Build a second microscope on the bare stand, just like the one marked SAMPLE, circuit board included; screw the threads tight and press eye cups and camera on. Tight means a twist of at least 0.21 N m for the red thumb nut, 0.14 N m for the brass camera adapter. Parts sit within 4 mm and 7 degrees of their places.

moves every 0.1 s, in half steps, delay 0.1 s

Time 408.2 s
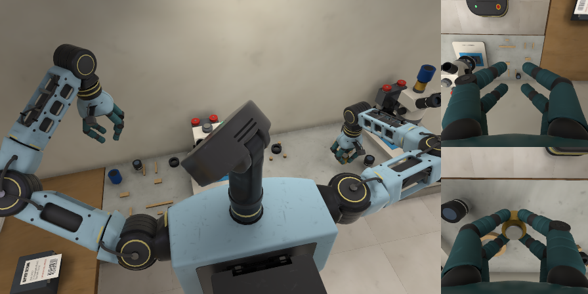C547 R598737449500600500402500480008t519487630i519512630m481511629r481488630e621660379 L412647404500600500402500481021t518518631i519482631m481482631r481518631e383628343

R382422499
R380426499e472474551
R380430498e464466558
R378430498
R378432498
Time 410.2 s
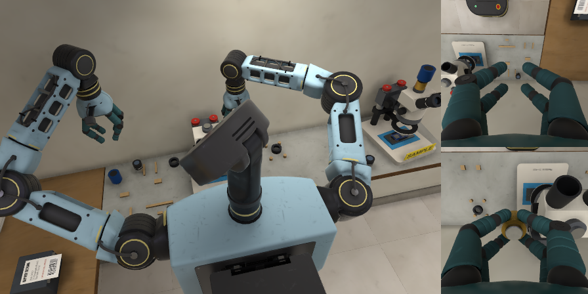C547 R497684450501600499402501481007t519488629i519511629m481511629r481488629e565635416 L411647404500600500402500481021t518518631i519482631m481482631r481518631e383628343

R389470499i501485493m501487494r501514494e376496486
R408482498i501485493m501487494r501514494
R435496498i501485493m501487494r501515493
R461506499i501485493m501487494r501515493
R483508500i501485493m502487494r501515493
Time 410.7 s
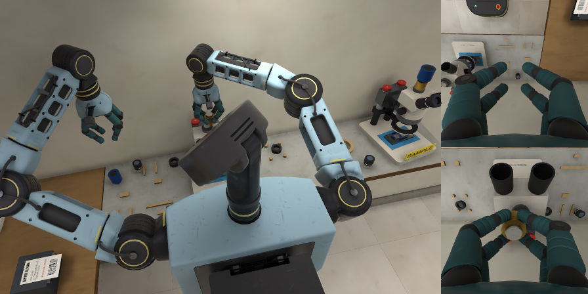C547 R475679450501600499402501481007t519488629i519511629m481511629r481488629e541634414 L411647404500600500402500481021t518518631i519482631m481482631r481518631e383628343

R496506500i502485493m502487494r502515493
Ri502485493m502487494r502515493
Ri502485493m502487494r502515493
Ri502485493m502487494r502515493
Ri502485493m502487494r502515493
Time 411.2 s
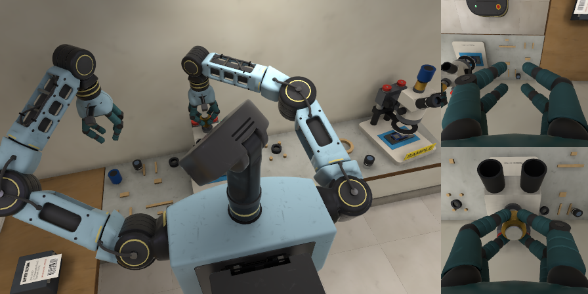C547 R472680450500600500402500481007t519488629i519511629m481511629r481488629e539635414 L411647404500600500402500481021t518518631i519482631m481482631r481518631e383628343

Ri502485493m502487494r502515493
R506498498i502485493m502487494r502515493
R508498497i502485493m502487494r502515493
R508498497i502485493m502487494r502515493
Ri502485493m502487494r502515493
Ri502485493m502487494r502515493
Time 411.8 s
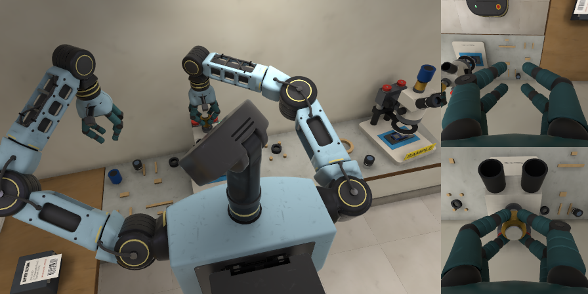C547 R472680451500600500402500481007t519488629i519511629m481511629r481488629e539635414 L411647404500600500402500481021t518518631i519482631m481482631r481518631e383628343

Rt498507498i502485494m502487494r502515494
Ri502485494m502487494r502515494
Ri502485493m502487494r502514493
R506500498i502486493m502487494r502515493
R506504498i502486493m502487494r502515493
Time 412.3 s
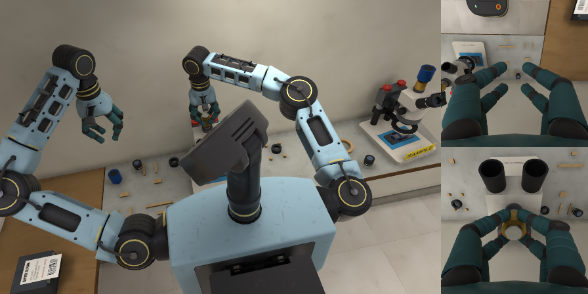C547 R473680451500600500402500481007t519488630i519511630m481511629r481488630e540635414 L411647404500600500402500481021t518518631i519482631m481482631r481518631e383628343

R506506498i502486493m502487494r502514493
R503510497i502486493m502487494r502514493
R503510497i502486493m502487494r502514493
R503510497i502486493m502487494r502515493
R504508499i502486493m502487494r502515493
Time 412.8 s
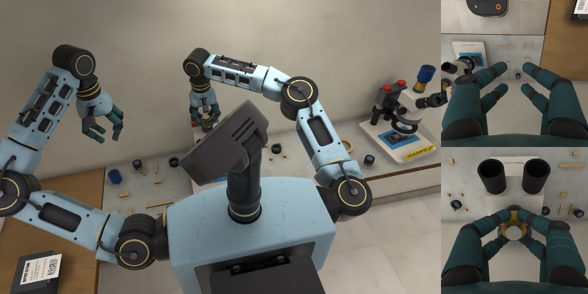C547 R473682450500600500402500481007t519488630i519511630m481511629r481488629e540636414 L411647404500600500402500481021t518518631i519482631m481482631r481518631e383628343

R504508499i502486493m502487494r502514493
R504506499i502486493m502487494r502514493
R503498497i502486493m502487494r502515493
Ri502486493m503487494r502514493
Ri503486493m503487494r503514493
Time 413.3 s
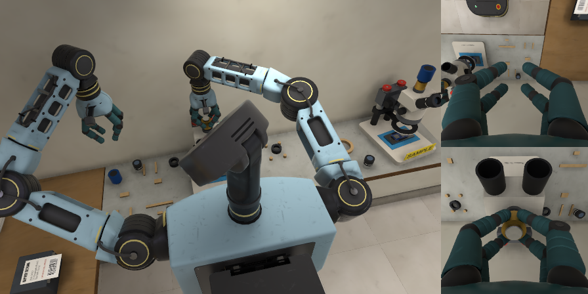C547 R473683450500600500402500481007t519488630i519511630m481511629r481488629e540637415 L411647404500600500402500481021t518518631i519482631m481482631r481518631e383628343

Ri503486493m503487494r503515493
Ri503486493m503487494r503514493
Ri503486493m503487494r503514493
Ri503486493m503487494r503514493
R502502499i503486493m503487494r503514493
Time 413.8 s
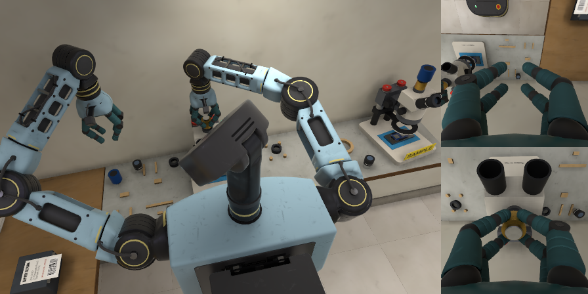C547 R473682450500600500402500481007t519488630i519511630m481511629r481488629e540636414 L411647404500600500402500481021t518518631i519482631m481482631r481518631e383628343

R502504499i503486493m503487494r503514493
Ri503486493m503487494r503514493
R503506497i503486493m503487494r503514493
Ri503486493m503487494r503514493
Ri503486493m503487494r503514493
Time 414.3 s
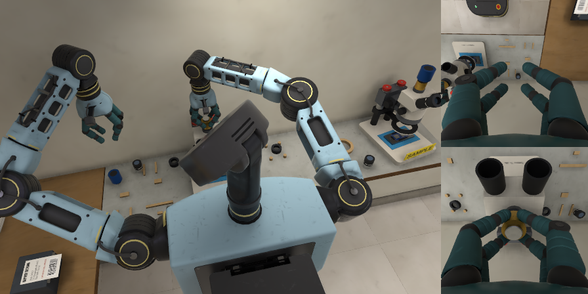C547 R473683450500600500402500481007t519488630i519511629m481511629r481488629e540637415 L411647404500600500402500481021t518518631i519482631m481482631r481518631e383628343

Ri503486493m503487494r503514493
R504498499i503486493m503487494r503514493
Ri503486494m503487495r503514494
Rt498508497i503486494m503487495r503514494
Ri503486493m503487494r503514493
Ri503486493m503487494r503514494
Ri503486493m503487494r503514494
R503500497500506500500i503486493m503487494r503514494
R503500497500542500500i503486493m503487494r503514493
R504500499500590500500i503486493m503487494r503514493
R504500499500628500500i503486493m503487494r503514493e496492495
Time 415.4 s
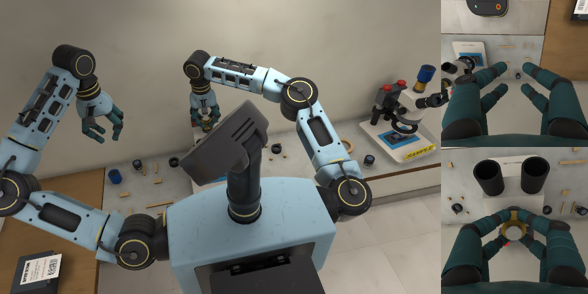C547 R473683450500600500400500492007t519488630i519511629m481511630r481488629e540637415 L411647404500600500402500481021t518518631i519482631m481482631r481518631e383628343

R504500499500646500500i503486494m503487494r503514494
R503500497500650500500i503486494m503487494r503514494
R503500497503652501500i503486494m503487494r503514494e498488494
R503500497503654501500i503486494m503487494r503514494
R503500497501654502500i503486494m503487494r503514494e495484493
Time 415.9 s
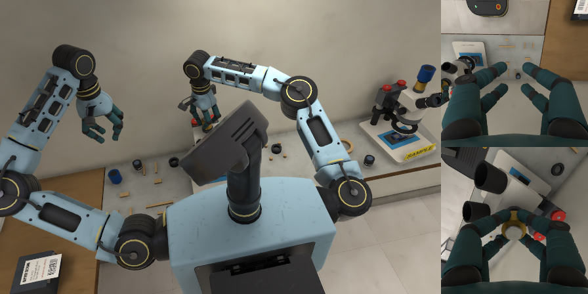C547 R473683451500600500432500573007t519488630i519511630m481511630r481488629e540635414 L411647404500600500402500481021t518518631i519482631m481482631r481518631e383628343

R503500497500654500500i503486494m503487494r503514494
R503500497500652500500i503486494m503487494r503514494
R503500497500652500500i503486494m503487494r503514494e493486492
R501500497500652500500i503486493m503487494r503514494
R501500497500654500500i503486493m503487494r503514494
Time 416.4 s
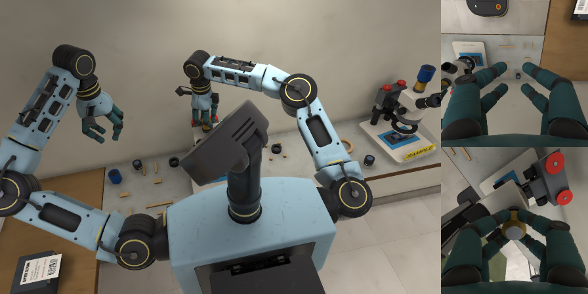C547 R473683451500600500541500591007t519488630i519511630m481511630r481488629e540632412 L411647404500600500402500481021t518518631i519482631m481482631r481518631e383628343

R501500497502654499500t499506497i503489495m503489495r503511495e490486489
R501500497502654499500t500502499i501496498m501496498r501504498
R501500497502642499500t500499500i500501500m500501500r500499500
R501500497500566500500t500497500i500503500m500503500r500497500
R501500497500472500500t499495500i500504500m500504500r500495500e498504501
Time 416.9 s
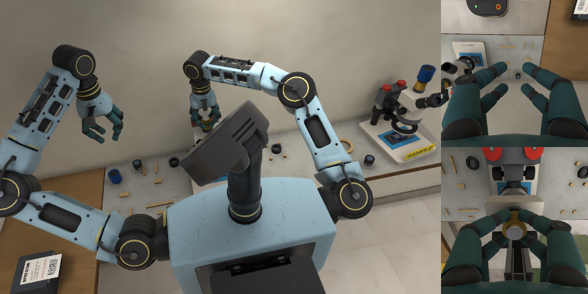C547 R473683450500600500600499510009t519487629i519513630m481513630r481487629e538629411 L411647404500600500402500481021t518518631i519482631m481482631r481518631e383628343

R504500499500394500500
R504500499500362500500m500502500
R504500499500376500500r500499500e503514508
R504500499500406500500
R503498497500432500500
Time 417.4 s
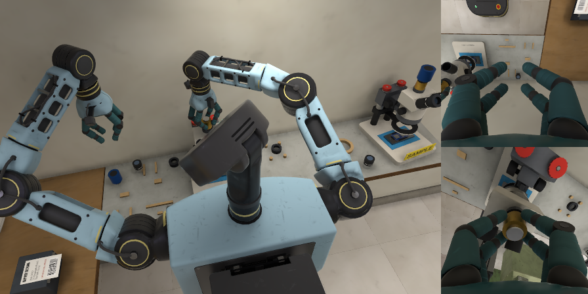C547 R473684450501600500573499568017t518483629i519517630m481517630r481483630e539631412 L411647404500600500402500481021t518518631i519482631m481482631r481518631e383628343

R503498497500444500500
R503498497500448500500
R504500499498444501500
R504500499498418501500e499508503
R504500499500388500500
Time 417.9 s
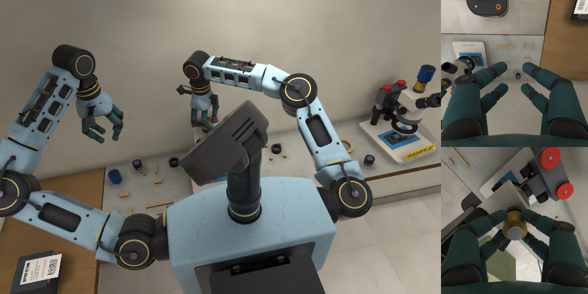C547 R473684450501600500539500592018t518483629i519517630m481517630r481483630e540632412 L411647404500600500402500481021t518518631i519482631m481482631r481518631e383628343

R503498497500362500500i500501500m500501500
R503498497500350500500e498516507
R504498499500346500500t500498501i500502501m500502501r500498501
R504500499500344500500i500503501m500502501
R501500497498344501500t500498501m500502501r500497501e497514503
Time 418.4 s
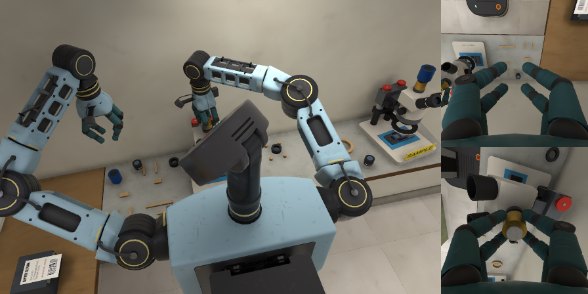C547 R473684450500600500456500590019t518482630i519517630m481518630r481483630e540634414 L411647404500600500402500481021t518518631i519482631m481482631r481518631e383628343

R503500497500344500500t500498501
R504498499500344500500m500502500
R504498499500344500500i500501500e495512504
R504500499499344498500
R503500497499344498500
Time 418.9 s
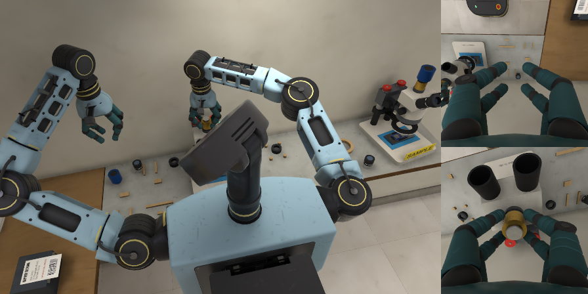C547 R473683451500600500400500491024t518480631i519520631m481520631r481480631e541637415 L411647404500600500402500481021t518518631i519482631m481482631r481518631e383628343

R501500497500344500500e494512502
R501498497500344500500
R504500499500344500500
R504498499500344500500e496510501
R503498497500344500500
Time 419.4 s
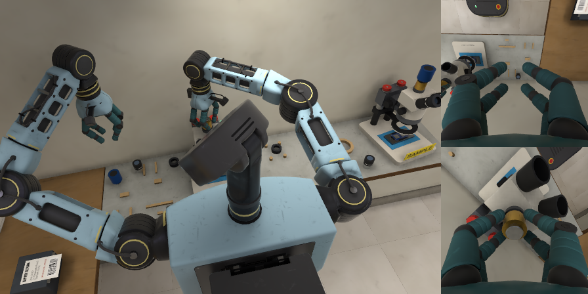C547 R473684450500600500463500407025t518480631i519520631m481521631r481480631e540639415 L411647404500600500402500481021t518518631i519482631m481482631r481518631e383628343

R503500497500344500500t500505500i500496500m500496500r500504500
R503500497500344500500e496508501
R503500497500350500500t500505500i500496500m500495500
R502498499500388500500t501504500i500496500m500495500r500504500
R501498497500436500500t500501500i500499500m500499500r500501500
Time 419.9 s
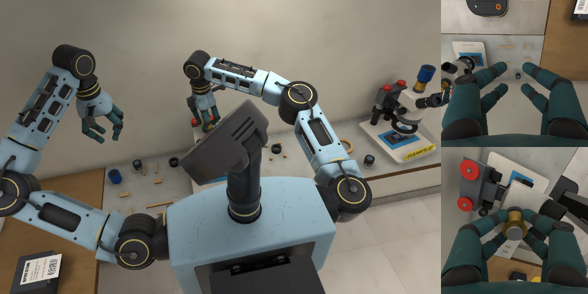C547 R473684450501600500564499423016t518485631i519517631m481516631r481484631e540641416 L411647404500600500402500481021t518518631i519482631m481482631r481518631e383628343

Rt500505498i500492497m500493497r500507498
Rt500509496i500485494m500487494r500514494
R503500497501498502500t500511495i500482492m500483493r500517493
R504498499r500513494
hold
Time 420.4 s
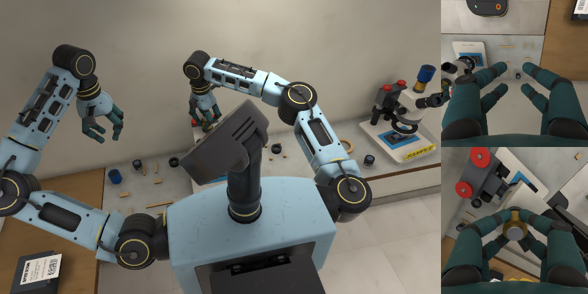C547 R473684450501600500577499436008t519489630i519513630m481512630r481489629e540642416 L411647404500600500402500481021t518518631i519482631m481482631r481518631e383628343

Rt499504498i500490496m500492496r500507497
R504496499502522499500
R502496499502568499500e496492495
R502496499502614499500i500491496
R502496499501642502500t500506497i500489495m500489495r500509496
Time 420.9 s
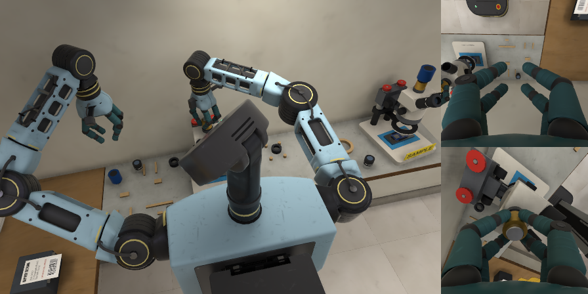C547 R473684451501600500564500423009t519488630i519513630m481513630r481488629e540641416 L411647404500600500402500481021t518518631i519482631m481482631r481518631e383628343

R504496499501654502500t500508497i500487494m500487495r500511495e497490497
R504496499501656502500t500509497i500485493m500486494r500513494
R504496499500658500500
R503496497501658502500e497492497
R503496497501658502500
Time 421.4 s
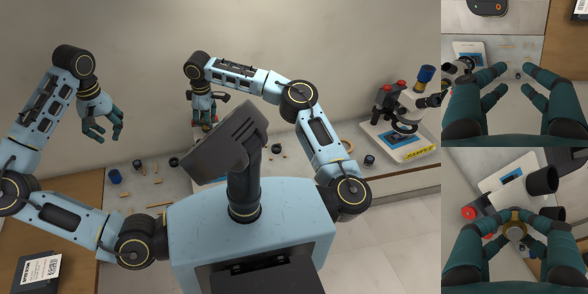C547 R473684451500600500464500407007t519489630i519513630m481512629r481489629e541640416 L411647404500600500402500481021t518518631i519482631m481482631r481518631e383628343

R503496497501656502500e496486495
R503496497499656503500
R503496497499656503500
R503496497501656502500e494488496
R503496497500656500500
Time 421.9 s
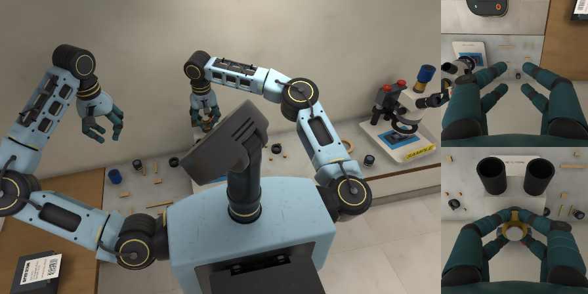C547 R473684451500600500401500490007t519489630i519512629m481512629r481489629e541638415 L411647404500600500402500481021t518518631i519482631m481482631r481518631e383628343

R503496497500656500500e493484492
R503496497501656502500
R503496497501656502500
R503496497501656502500e495486493
R501496497501656502500
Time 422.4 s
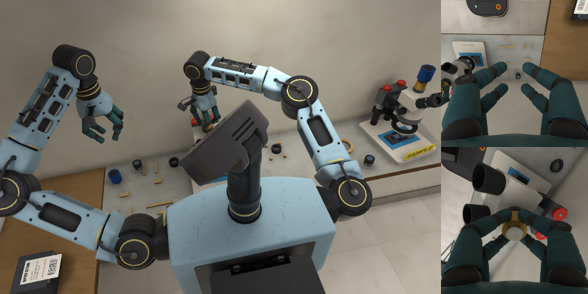C547 R473684451500600500445500584007t519489630i519512629m481512629r481489629e540635414 L411647404500600500402500481021t518518631i519482631m481482631r481518631e383628343

R501496497501656502500
R503496497501656502500e493486494
R503496497501656502500
R502496499500656500500e490482489
R502496499500656500500
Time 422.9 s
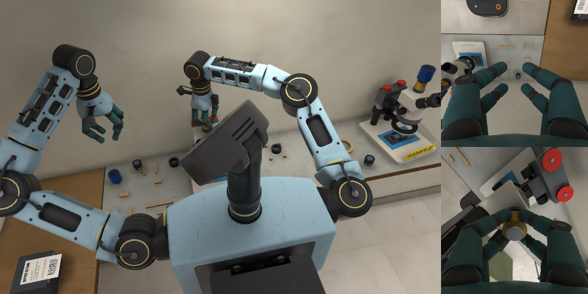C547 R473684451500600500549500587007t519489630i519512629m481512629r481489629e540632413 L411647404500600500402500481021t518518631i519482631m481482631r481518631e383628343

R502496499500656500500t499504498i501492497m501493497r501507497
R504496499500656500500t500501500i500499500m500499500r500501500e490486489
R504496499502612499500t500498500i500502500m500502500r500498500
R503496497502522499500t500496500i500504500m500504500r500496500
R503498497502432499500t500496500i500504500m500504500r500496500
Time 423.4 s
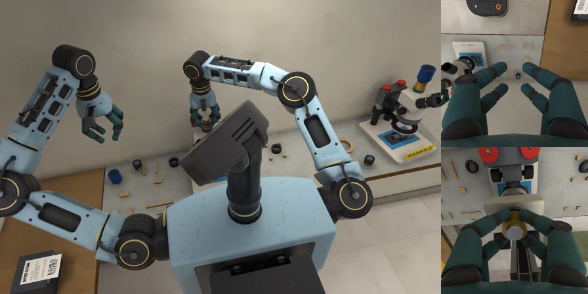C547 R473684451500600500599500511010t520488630i519514630m481513630r481487630e539629411 L411647404500600500402500481021t518518631i519482631m481482631r481518631e383628343

R503500497500372500500e503516509
R504500499500366500500
R504498499500390500500m500500499
R504500499500420500500t500499500m500500499
R503498497500438500500t500498500m500501500r500499500
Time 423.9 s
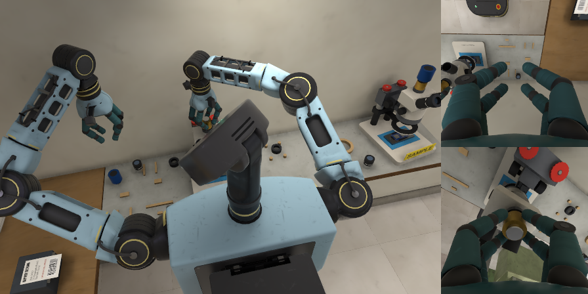C547 R473684451500600501573499568017t519484630i519518630m481517630r481483630e540631412 L411647404500600500402500481021t518518631i519482631m481482631r481518631e383628343

R503500497500446500500m500501501
R503500497500448500500e496504500
R504500499500434500500t499499501i500501501m500501501r500499501
R503498497500404500500t499498501i500502501m500502501r500498501
R503498497500374500500i500502501r500498501
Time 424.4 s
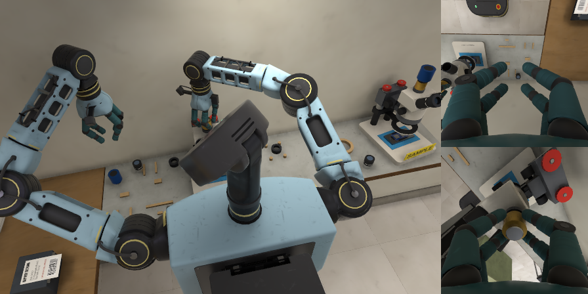C547 R473684451500600501533499594020t519481631i519518631m481518630r481482630e540632412 L411647404500600500402500481021t518518631i519482631m481482631r481518631e383628343

R503498497500354500500i500502500e498514507
R504498499499346498500t500499500m500501500r500498500
R504500499499344498500i500501500
R504500499499344498500r500499500e495514504
R504500499500344500500
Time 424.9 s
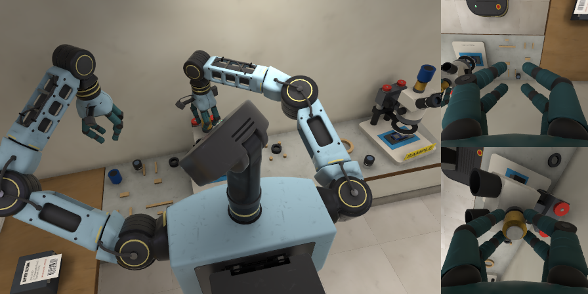C547 R473683450500600500437500578024t519480631i519520631m481520631r481480631e540635414 L411647404500600500402500481021t518518631i519482631m481482631r481518631e383628343

R504498499500344500500
R504498499500344500500e497512503
R503498497500344500500
R503500497499344498500
R501500497499344498500e494510500
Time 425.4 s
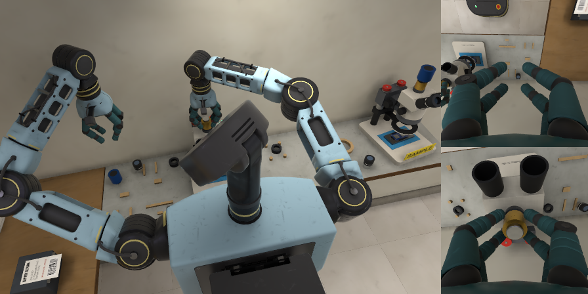C547 R473683451500600500400500491025t519480631i519520631m481520631r481480631e541637415 L411647404500600500402500481021t518518631i519482631m481482631r481518631e383628343

R502500499502344499500
R501500497500344500500
R503498497500344500500
R504498499500344500500e496510501
R504498499502344499500
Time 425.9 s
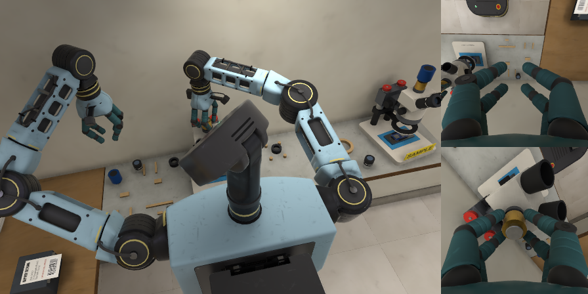C547 R473684451500600500463500407025t519479631i519520631m481520631r481480631e540640416 L411647404500600500402500481021t518518631i519482631m481482631r481518631e383628343

R503500497502344499500t500505500i500495500m500496500r500504500
R503500497502344499500e496506501
R503500497500366500500t500505500i500495500m500496500r500504500
R504498499500412500500t500504500i500496500m500496500r500504500
Rt500502499i500497499m500498499r500502499
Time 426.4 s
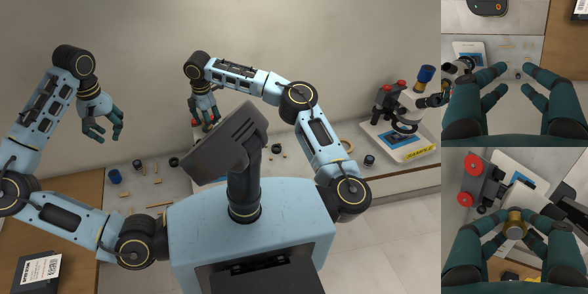C547 R473684451500600500564500423016t519484631i519516631m481517631r481483631e540641416 L411647404500600500402500481021t518518631i519482631m481482631r481518631e383628343

Rt500505498i500490496m500491497r500509497
Rt500507497i500487495m500488495r500512495
hold
R501498497500506500500
R501498497500544500500m500489496r500510496
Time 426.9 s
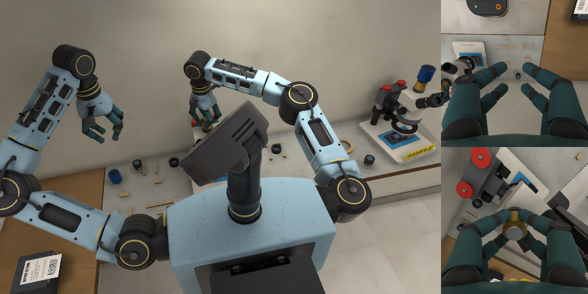C547 R473684451500600500577500436008t519488630i519512630m481513630r481487630e540641416 L411647404500600500402500481021t518518631i519482631m481482631r481518631e383628343

R501496497500592500500t500506498
R501496497501630502500i500488495m500488495r500511496e497490497
R501496497501648502500t500508497i500486494m500486494r500513495
R503498497501654502500t499508496i500485493m500484493r500514494
R503498497500656500500m500485493e497492497
